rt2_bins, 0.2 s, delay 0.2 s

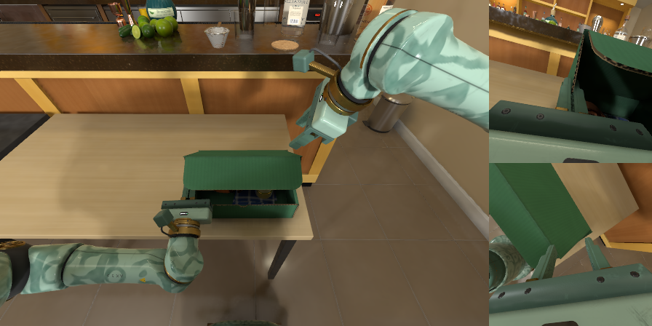R 497 -120 270, 38 27 -88, 90 -35 28, 51. L 477 139 137, 99 3 16, 3 -100 3, 2. Base. Head 0 49. Camera 177 0 533, 66 0 -75, 0 -100 0

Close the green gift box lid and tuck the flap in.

0 121 160 124 103 155 149 113 128 128 128 128 128 128 255 128 128 128 128 128
